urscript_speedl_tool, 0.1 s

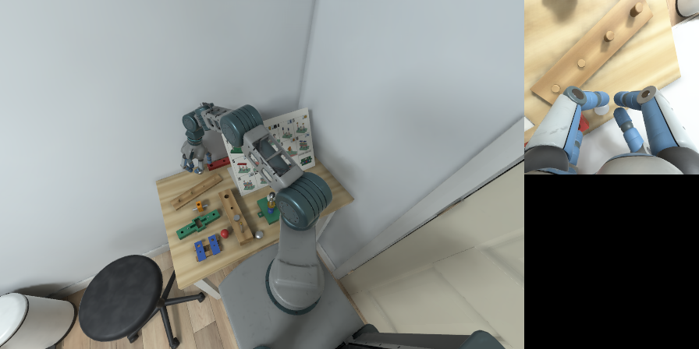R -321 718 603, -25 96 -9, -70 -12 70, 17, tips 0 -18 157, 18 0 157, 0 18 158, -86 0 158. Base. Head -28 52. Camera 794, 0 79 62, 100 0 0

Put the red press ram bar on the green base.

speedl(in_tool([-0.014, 0.002, 0.013, 0.00, 0.00, 0.00]), a=5)
rq_move(229)
set_thumb([0.000, 0.000, 0.000])
set_index([0.000, 0.000, 0.000])
set_middle([0.000, 0.000, 0.000])
set_ring([-0.013, 0.000, 0.002])
set_base([0.000, 0.000, 0.00])
set_head([0.00, 0.00])
